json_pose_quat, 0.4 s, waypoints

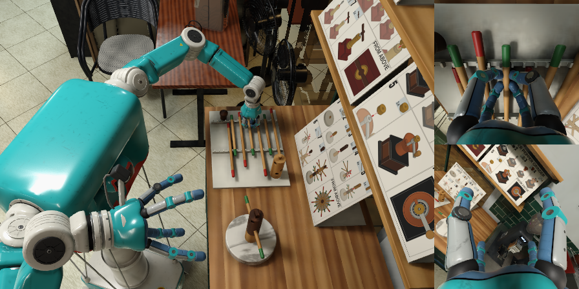R 421 -203 1489, 78 58 -24, 58 -81 -8, 126, tips 0 -73 123, 72 0 123, 0 72 123, -72 0 123. L 389 564 875, 0 1 -100, 41 91 1, 14, tips 0 13 123, 15 0 122, 0 -14 123, -14 0 122. Base. Camera 543 -461 2054, -17 59 -79, 95 31 2
{"right": {"position": [0.421, -0.203, 1.489], "rotation": [0.217, -0.756, -0.216, -0.579], "gripper": 0.126, "thumb": [0.000, -0.073, 0.123], "index": [0.072, 0.000, 0.123], "middle": [0.000, 0.072, 0.123], "ring": [-0.072, 0.000, 0.123]}, "left": {"position": [0.389, 0.564, 0.875], "rotation": [0.001, -0.210, -0.978, -0.004], "gripper": 0.014, "thumb": [0.000, 0.013, 0.123], "index": [0.015, 0.000, 0.122], "middle": [0.000, -0.014, 0.123], "ring": [-0.014, 0.000, 0.122]}, "base": [0.000, 0.000, 0.000]}

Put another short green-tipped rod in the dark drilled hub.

{"right": {"position": [0.422, -0.203, 1.489], "rotation": [0.216, -0.755, -0.215, -0.580]}, "left": {"position": [0.389, 0.563, 0.892], "rotation": [0.000, -0.210, -0.978, 0.002], "gripper": 0.000, "thumb": [0.000, -0.002, 0.114], "index": [-0.006, 0.000, 0.110], "middle": [0.000, 0.006, 0.110], "ring": [0.007, 0.000, 0.109]}}
